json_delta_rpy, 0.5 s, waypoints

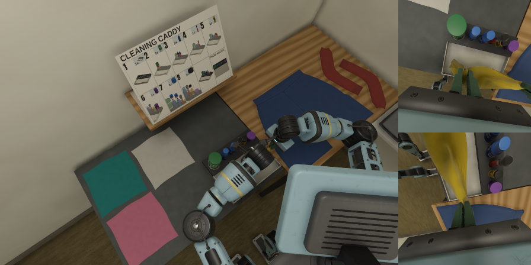R 465 -259 209, 0 0 -100, 100 0 0, 2. L 474 -87 228, 17 1 -99, 0 -100 -1, 11. Base. Camera 369 233 1210, 32 -24 -92, -60 -80 0

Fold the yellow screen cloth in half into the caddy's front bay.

{"right": {"position": {"x": 34.9, "y": 1.4, "z": 39.6}, "grip": 0.00}, "left": {"position": {"x": 26.1, "y": 2.1, "z": 41.8}, "grip": 0.05}, "base": {"forward": 0.1, "left": 0.1, "turn_left": 0.0}}
